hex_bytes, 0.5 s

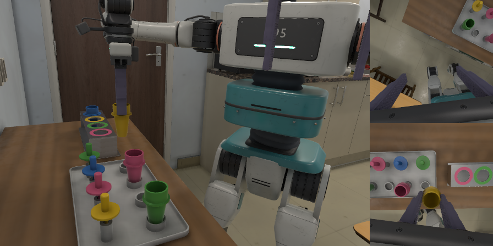R -160 189 675, 0 100 -1, -27 1 96, 43. L 211 40 447, 0 100 0, -86 0 52, 128. Base. Camera 367, 2 32 95, 100 -5 0

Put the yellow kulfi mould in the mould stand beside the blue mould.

9C2D16754800800800B17800800800800800800000800800800
